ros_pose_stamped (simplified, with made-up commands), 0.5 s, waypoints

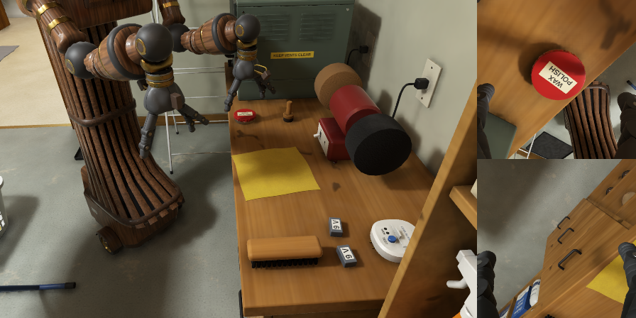R 635 -203 137, 0 0 -100, 0 100 0, 126, tips 0 -76 145, 23 102 130, 0 74 147, -23 102 130. L 562 170 72, -3 0 -100, -17 -98 1, 126, tips 0 76 144, 23 -102 129, 0 -74 147, -23 -103 129. Camera 1242 -628 600, -54 60 -59, 75 66 -1
right_pose: {position: {x: 0.6345, y: -0.2033, z: 0.1368}, orientation: {x: 0.000, y: -1.000, z: 0.000, w: 0.000}}
right_gripper: {position: 0.1261}
right_thumb: {thumb_x: 0.0000, thumb_y: -0.0757, thumb_z: 0.1450}
right_index: {index_x: 0.0230, index_y: 0.1023, index_z: 0.1295}
right_middle: {middle_x: 0.0000, middle_y: 0.0736, middle_z: 0.1467}
right_ring: {ring_x: -0.0230, ring_y: 0.1023, ring_z: 0.1295}
left_pose: {position: {x: 0.5616, y: 0.1699, z: 0.0724}, orientation: {x: 0.996, y: -0.087, z: -0.013, w: 0.002}}
left_gripper: {position: 0.1261}
left_thumb: {thumb_x: 0.0000, thumb_y: 0.0760, thumb_z: 0.1444}
left_index: {index_x: 0.0230, index_y: -0.1024, index_z: 0.1292}
left_middle: {middle_x: 0.0000, middle_y: -0.0738, middle_z: 0.1465}
left_ring: {ring_x: -0.0230, ring_y: -0.1026, ring_z: 0.1292}

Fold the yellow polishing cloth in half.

right_pose: {position: {x: 0.6624, y: -0.1669, z: 0.1574}, orientation: {x: 0.123, y: -0.992, z: -0.017, w: -0.032}}
right_gripper: {position: 0.1002}
right_thumb: {thumb_x: 0.0000, thumb_y: -0.0596, thumb_z: 0.1445}
right_index: {index_x: 0.0230, index_y: 0.1027, index_z: 0.1293}
right_middle: {middle_x: 0.0000, middle_y: 0.0558, middle_z: 0.1462}
right_ring: {ring_x: -0.0230, ring_y: 0.1027, ring_z: 0.1293}
left_pose: {position: {x: 0.6335, y: 0.1315, z: 0.1196}, orientation: {x: 0.985, y: -0.167, z: 0.026, w: 0.019}}
left_gripper: {position: 0.0985}
left_thumb: {thumb_x: 0.0000, thumb_y: 0.0589, thumb_z: 0.1450}
left_index: {index_x: 0.0230, index_y: -0.1022, index_z: 0.1291}
left_middle: {middle_x: 0.0000, middle_y: -0.0549, middle_z: 0.1469}
left_ring: {ring_x: -0.0230, ring_y: -0.1023, ring_z: 0.1291}
